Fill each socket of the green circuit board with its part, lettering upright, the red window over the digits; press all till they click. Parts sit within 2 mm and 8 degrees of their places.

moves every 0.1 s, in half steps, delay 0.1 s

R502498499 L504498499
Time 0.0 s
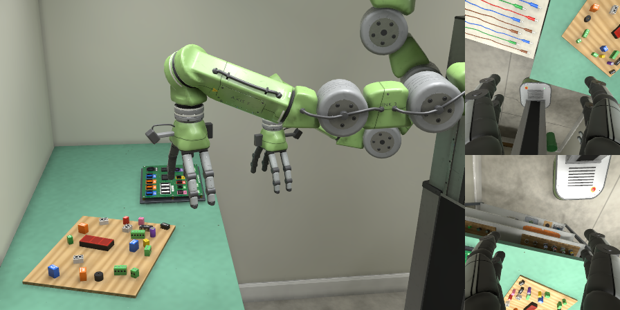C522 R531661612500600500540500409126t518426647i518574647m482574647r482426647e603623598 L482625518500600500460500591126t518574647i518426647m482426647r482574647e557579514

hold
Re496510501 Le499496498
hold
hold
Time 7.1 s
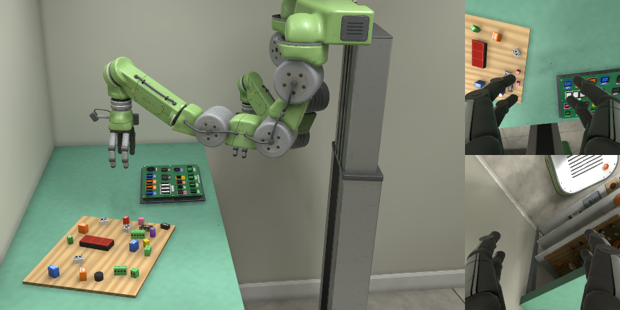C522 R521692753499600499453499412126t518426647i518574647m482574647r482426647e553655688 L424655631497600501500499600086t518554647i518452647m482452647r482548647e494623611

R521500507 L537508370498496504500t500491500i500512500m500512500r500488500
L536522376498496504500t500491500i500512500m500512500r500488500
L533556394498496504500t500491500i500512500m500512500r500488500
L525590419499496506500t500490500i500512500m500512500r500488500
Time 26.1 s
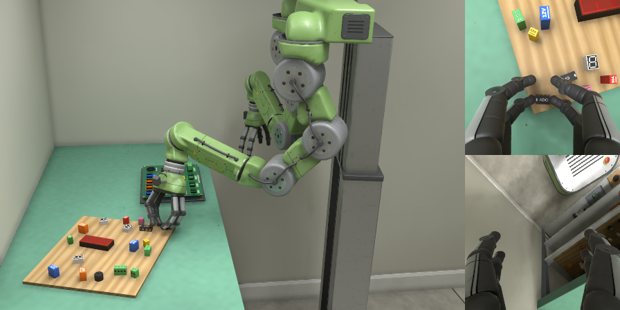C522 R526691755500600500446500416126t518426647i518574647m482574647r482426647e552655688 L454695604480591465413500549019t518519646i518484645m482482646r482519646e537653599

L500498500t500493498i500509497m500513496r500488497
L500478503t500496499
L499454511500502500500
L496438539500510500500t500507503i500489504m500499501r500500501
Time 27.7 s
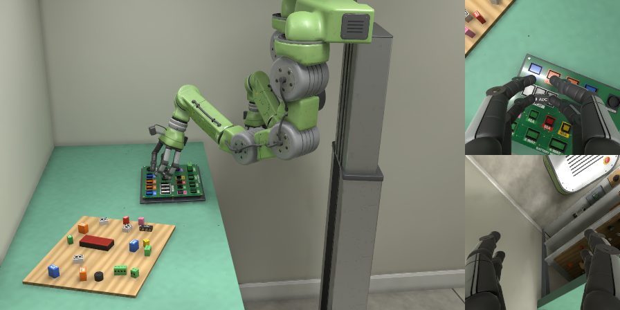C522 R526692756500600500446500416126t518426647i518574647m482574647r482426647e552655688 L444681675463591481458501591019t518518646i518482647m482481647r482519647e516640631

L486502627503534500500
L487510615504532502500r500497500
L489522598504528502500m500503499
L494534563504518499500
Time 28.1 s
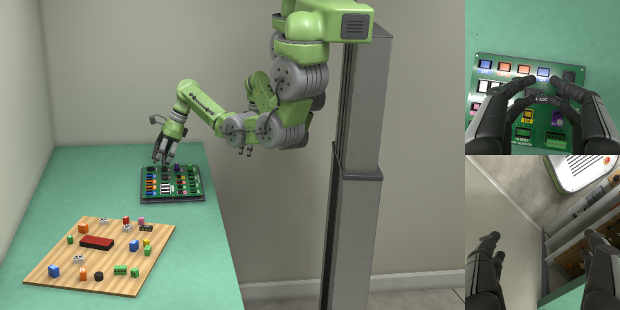C522 R526692756500600500446500416126t518426647i518574647m482574647r482426647e552655688 L441683701460591490480502598020t518518646i518482647m482481647r482519647e510633645

L498538530504508499500r500497499
L499528506m500503499
hold
L499500496501502502500m500504499r500497499
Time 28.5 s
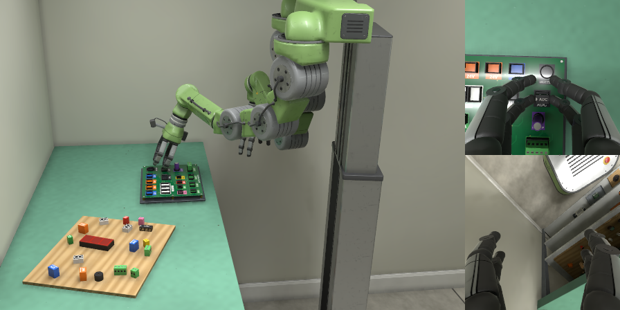C522 R526692756500600500446500416126t518426647i518574647m482574647r482426647e553655688 L441689707460592494486501599020t518518646i518482647m482481647r482519647e510632648

hold
Lr500496498
hold
hold
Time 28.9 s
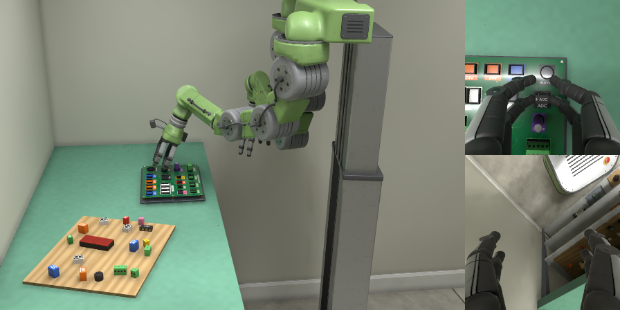C522 R526692756500600500446500416126t518426647i518574647m482574647r482426647e552655688 L440689707460591494486500599020t518518646i518482647m482482647r482518647e510633647

Lm500504498
hold
hold
Lr500496499
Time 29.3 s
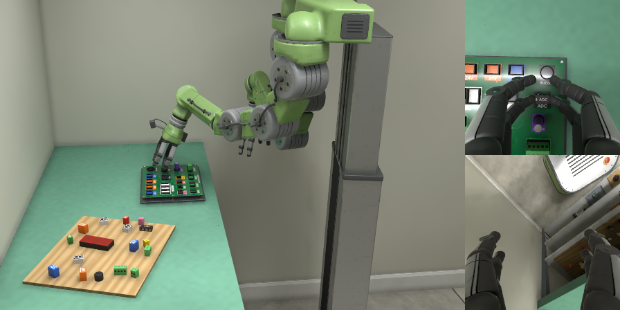C522 R526692756500600500446500416126t518426647i518574647m482574647r482426647e552655688 L440689707460591494486500599020t518518646i518482647m482482646r482518646e510633647

Lm500504499
hold
L502504499500498500500
L502508499
L503508497
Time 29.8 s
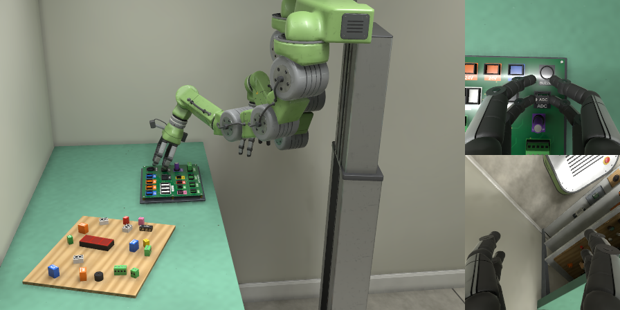C522 R526692756500600500446500416126t518426647i518574647m482574647r482426647e552655688 L440690707460591494486500599020t518518646i518482647m482482646r482518646e510633647

L503506497t500502500i500498499m500502499r500498499
Li500498500m500502500r500499500
Lt500504500i500496500m500499500r500501500
Lm500498500r500502500
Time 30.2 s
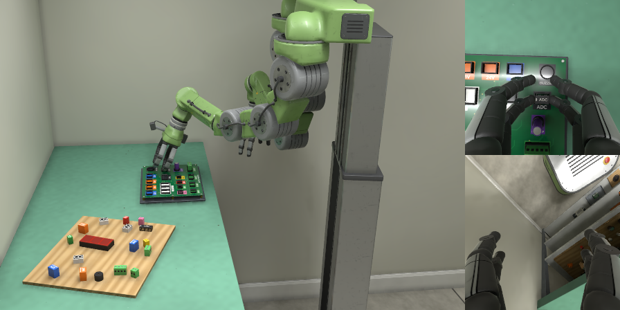C522 R526692756500600500446500416126t518426647i518574647m482574647r482426647e552655688 L440691707460591494486500599022t518520646i518481646m482481646r482519646e510633647

Lr500502500
L500500497m500498500r500502500
L502486496m500498500r500502500
L502460490r500502500
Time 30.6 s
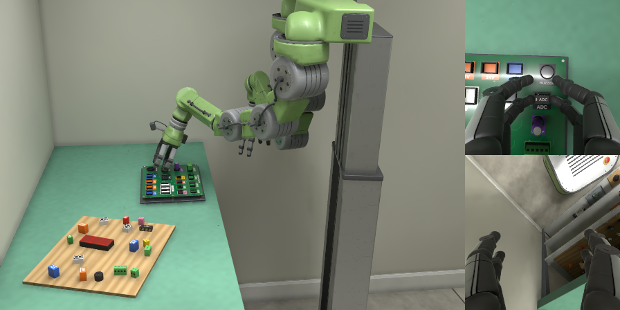C522 R526692756500600500446500416126t518426647i518574647m482574647r482426647e552655688 L440691707460591494486500599028t518522646i518478647m482479646r482521646e510633647

L502448468502502496500
L504456428502506490500
L506478395500508484500t500499500i500502500m500501500r500499500
L505492378501508482500t500496499i500507498m500506498r500493498
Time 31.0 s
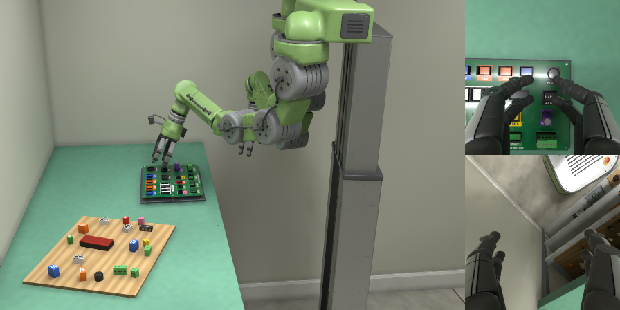C522 R526692756500600500446499416126t518426647i518574647m482574647r482426647e552655688 L441683698464593496488499599028t518522646i518478647m482478646r482522646e511636637

L506500373501508482500t500498500i500502500m500502500r500498500
L508502373501510482500t500498500i500503500m500502500r500498500
L507502374499510480500t500495499i500507498m500506499r500494499
L507502374499508480500t500499500i500502500m500501500r500499500
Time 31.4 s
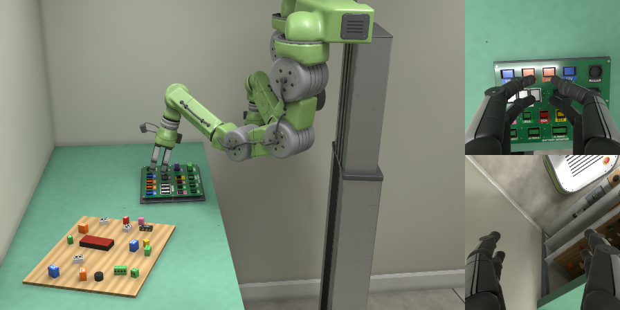C522 R526692755500600500446500416126t518426647i518574647m482574647r482426647e552655688 L443683672475597500495499600021t518519646i518482646m482481646r482519646e514641621

L507504371498508481500t500501501i500497501m500498501r500502501
L507502371498508481500
L507502371497510480500
L507500371498510481500
